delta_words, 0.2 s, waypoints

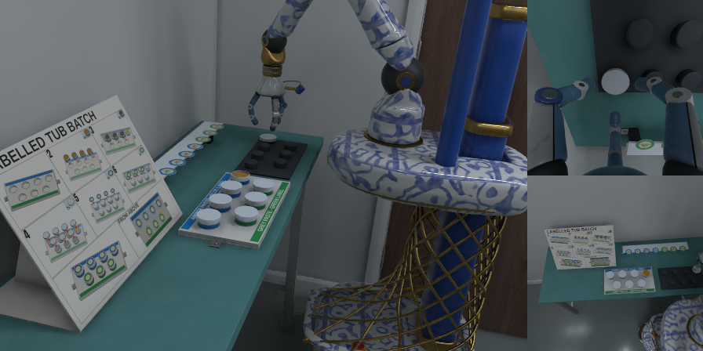R 45 506 1577, 0 100 0, -69 0 -73, 65, tips 0 -41 146, 35 21 146, -35 20 146. Base. Camera 578, 2 40 92, 100 -6 0

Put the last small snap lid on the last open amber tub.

R down 14 near 1t500500500i500500500m500500500
